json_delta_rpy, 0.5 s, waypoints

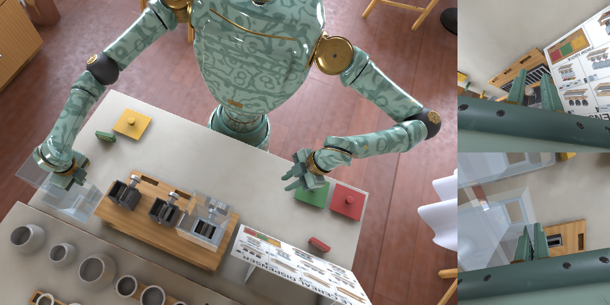R 621 -347 155, 0 -1 -100, -100 0 0, 4. L 395 264 258, 24 -34 -91, 82 57 0, 24. Base. Camera 790 166 1153, -42 -10 -90, -38 92 7

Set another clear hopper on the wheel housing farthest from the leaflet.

{"right": {"position": {"x": -7.4, "y": 19.1, "z": 158.2}, "rotation": {"roll": 0.3, "pitch": -0.4, "yaw": 0.5}, "grip": 0.00}, "left": {"position": {"x": -0.4, "y": 0.3, "z": 0.1}}, "base": {"forward": 0.1, "left": 0.0, "turn_left": 0.0}}
